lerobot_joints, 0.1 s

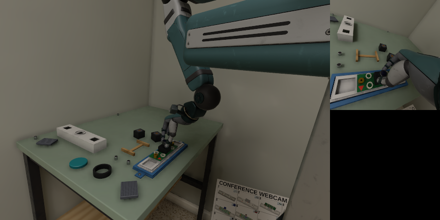R joints -6 77 139 -77 25, 350 59 860, 9 26 -96, 97 -23 2, 13, tips 14 26 125, 15 65 125, 7 44 69. Torso joints 837. Base. Camera -107 387 1133, 79 -55 -26, -55 -83 8
{"j1.pos": -6.1, "j2.pos": 77.0, "j3.pos": 139.3, "j4.pos": -77.4, "j5.pos": 24.8, "grip.pos": 13, "thumb_x.pos": 14.1, "thumb_y.pos": 26.4, "thumb_z.pos": 124.8, "index_x.pos": 15.4, "index_y.pos": 64.5, "index_z.pos": 124.9, "middle_x.pos": 6.6, "middle_y.pos": 43.7, "middle_z.pos": 69.4, "t1.pos": 837.4, "forward.pos": 0.0, "left.pos": 0.0, "turn_left.pos": 0.0}

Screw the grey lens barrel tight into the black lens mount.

{"j1.pos": -9.0, "j2.pos": 72.3, "j3.pos": 139.6, "j4.pos": -69.7, "j5.pos": -1.7, "grip.pos": 13, "thumb_x.pos": 14.0, "thumb_y.pos": 26.9, "thumb_z.pos": 124.6, "index_x.pos": 15.3, "index_y.pos": 64.7, "index_z.pos": 124.9, "middle_x.pos": 6.5, "middle_y.pos": 43.7, "middle_z.pos": 69.2, "t1.pos": 837.3, "forward.pos": 0.0, "left.pos": 0.0, "turn_left.pos": 0.0}
